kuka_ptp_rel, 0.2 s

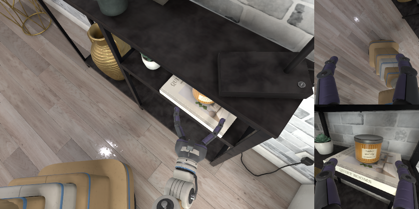R joints -27 13 35 79 -8 28 112, 292 -604 652, 92 -37 -10, -37 -93 0, 126, tips 0 -74 146, 0 74 147. L joints 144 9 -146 68 -75 62 -140, 458 279 1013, -3 0 -100, 0 -100 0, 126, tips 0 75 146, 0 -74 147. Torso joints 370. Camera 95 -514 1253, 39 6 -92, -7 -99 -10

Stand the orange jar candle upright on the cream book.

R: PTP_REL {A1 -8.28, A2 -1.13, A3 0.76, A4 5.15, A5 -1.65, A6 1.08, A7 1.71}
L: PTP_REL {A1 -0.08, A2 -0.02, A3 -0.04, A4 -0.07, A5 0.03, A6 0.01, A7 -0.02}
